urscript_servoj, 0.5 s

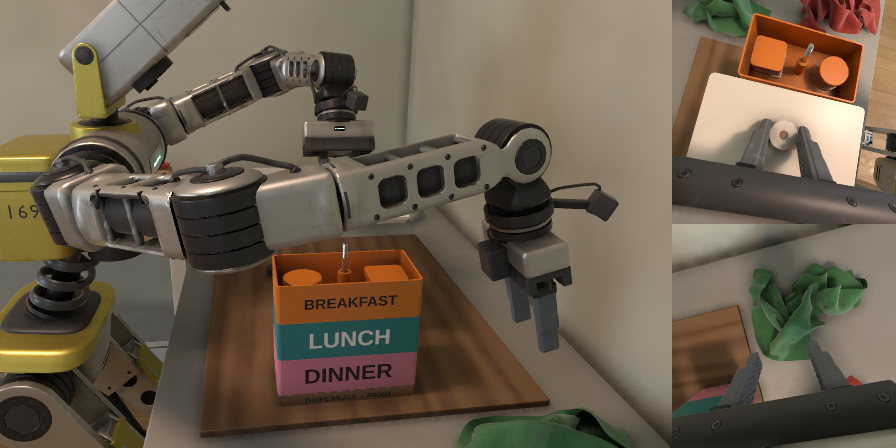R joints 105 53 -96 64 -87 85 11, 574 -410 985, 25 0 -97, 0 -100 0, 56. L joints 113 16 -92 92 -62 68 -14, 404 -83 1040, 0 -45 -89, -100 -1 0, 31. Torso joints 334. Base. Camera 260 -951 1310, 15 93 -34, 99 -15 2
servoj([1.8356, 0.9209, -1.6742, 1.1219, -1.5261, 1.4860, 0.1988]) # right
rq_move(125) # right
servoj([1.9724, 0.2789, -1.6016, 1.6110, -1.0745, 1.1803, -0.2374]) # left
rq_move(182) # left
set_torso([0.334])
set_base([0.000, 0.000, 0.0000])

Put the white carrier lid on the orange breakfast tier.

servoj([1.8349, 0.9209, -1.6745, 1.1234, -1.5262, 1.4851, 0.2000]) # right
servoj([1.9975, -0.0854, -1.5785, 1.2868, -1.0673, 1.1811, -0.1855]) # left
rq_move(254) # left
set_base([0.000, 0.000, -0.0002])
